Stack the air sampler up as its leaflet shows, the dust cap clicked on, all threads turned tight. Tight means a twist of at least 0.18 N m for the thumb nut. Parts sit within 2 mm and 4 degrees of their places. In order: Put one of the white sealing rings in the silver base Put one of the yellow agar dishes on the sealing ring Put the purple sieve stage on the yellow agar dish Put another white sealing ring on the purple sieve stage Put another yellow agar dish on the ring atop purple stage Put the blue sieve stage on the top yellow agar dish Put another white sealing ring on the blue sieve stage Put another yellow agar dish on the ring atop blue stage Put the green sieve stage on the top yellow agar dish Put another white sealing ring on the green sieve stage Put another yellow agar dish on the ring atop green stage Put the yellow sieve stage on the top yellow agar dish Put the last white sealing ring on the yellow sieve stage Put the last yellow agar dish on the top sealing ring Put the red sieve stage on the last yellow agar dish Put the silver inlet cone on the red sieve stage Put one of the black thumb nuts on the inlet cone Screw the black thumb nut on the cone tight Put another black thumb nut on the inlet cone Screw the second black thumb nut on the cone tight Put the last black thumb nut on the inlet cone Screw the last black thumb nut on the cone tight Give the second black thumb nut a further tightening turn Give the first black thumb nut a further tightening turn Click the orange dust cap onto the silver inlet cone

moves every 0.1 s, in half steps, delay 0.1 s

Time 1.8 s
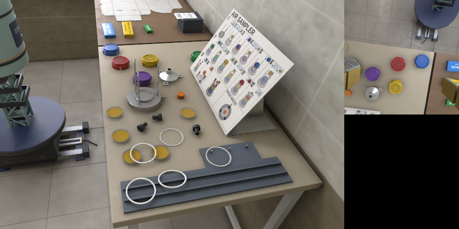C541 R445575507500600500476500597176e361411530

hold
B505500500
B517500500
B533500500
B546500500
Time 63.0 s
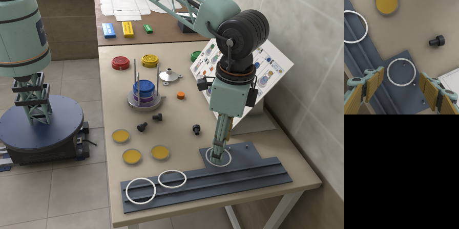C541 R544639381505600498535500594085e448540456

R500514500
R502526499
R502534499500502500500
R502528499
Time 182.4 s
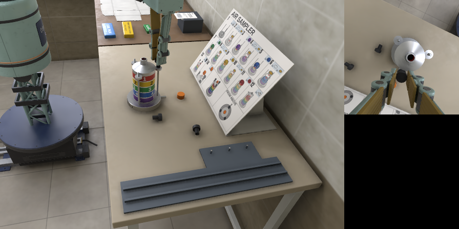C541 R494606448499600500462500593025e419444495

R502500499499584498500
R502500499499584498500
R502500499499582498500
R502500499500582500500
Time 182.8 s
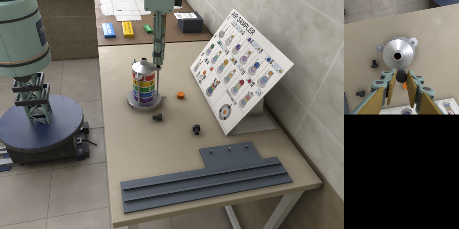C541 R494606448500600500514500599025e419444495

R502500499500584500500
R502500499500584500500
R502500499500584500500
R502500499500584500500
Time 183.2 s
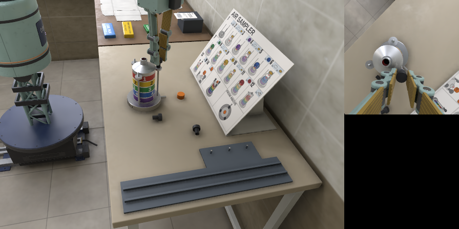C541 R494606448500600500573500569025e419444495

R502500499499584498500
R502500499499584498500
R502500499500584500500
R502500499500584500500
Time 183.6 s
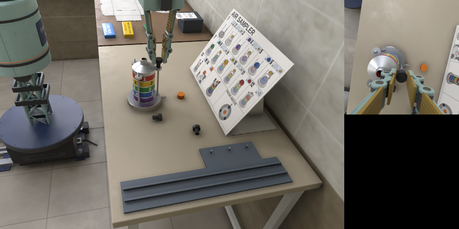C541 R494606448500600500599500515025e419444495

R500500500500584500500
R500500500500584500500
R500500500500584500500
R500500500500584500500
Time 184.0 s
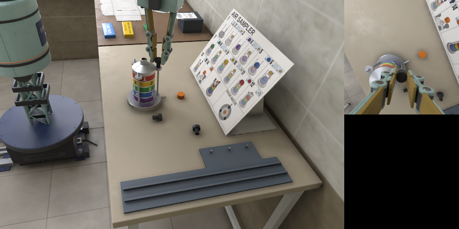C541 R495606448500600500590500456025e419444495

R500500500500584500500
R500500500500582500500
R500500500500582500500
R500500500500584500500
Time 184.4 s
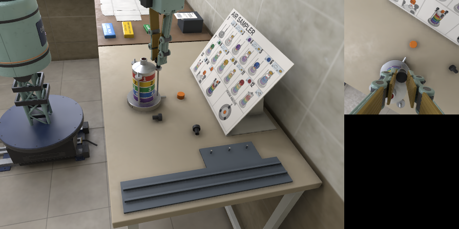C541 R495606448500600500549500413025e419444495

R500500500500584500500
R500500500500584500500
R500500500500584500500
R500500500500584500500
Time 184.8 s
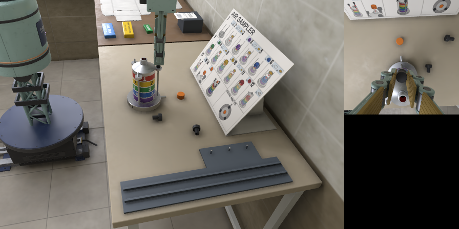C541 R495606448500600500491500400025e419444495

R500500500500562500500
R500500500500530500500
hold
hold
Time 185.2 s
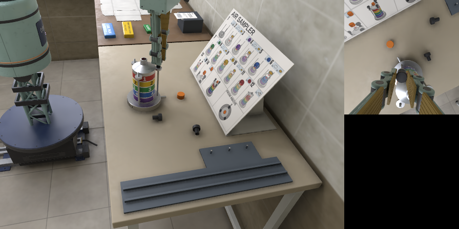C541 R495606448500600500463500407025e419444495

R500500500500500500510
R500500500500500500507
hold
hold
R500500500500492500500
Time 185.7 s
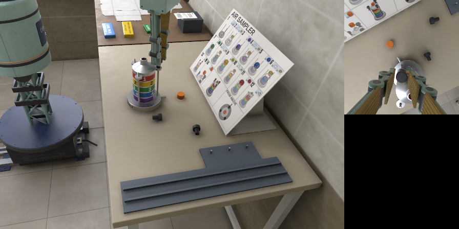C541 R495606448500600500463500407032e419444495

R500500500500464500500
R500500500500434500500
R500500500500418500500
R500500500500416500500
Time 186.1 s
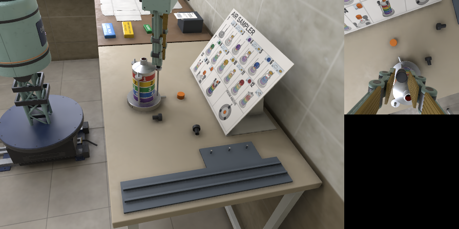C541 R495606448500600500494500400032e419444495

R500500500500416500500
R500500500500416500500
R500500500500416500500
R500500500500416500500
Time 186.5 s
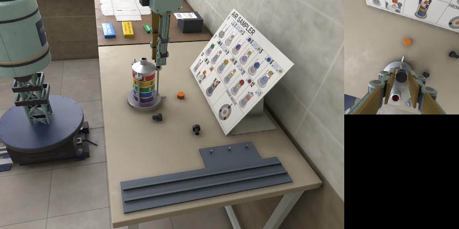C541 R495606448500600500552500415032e419444495

R500500500500416500500
R500500500500416500500
R500500500500416500500
R500500500500416500500
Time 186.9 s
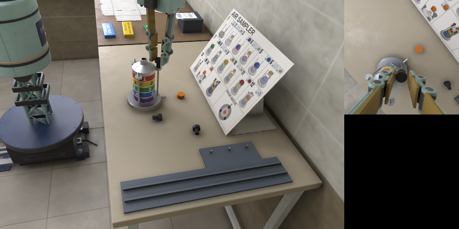C541 R495606448500600500588500452032e419444495

R500500500500416500500
R500500500500416500500
R500500500500418500500
R500500500500418500500
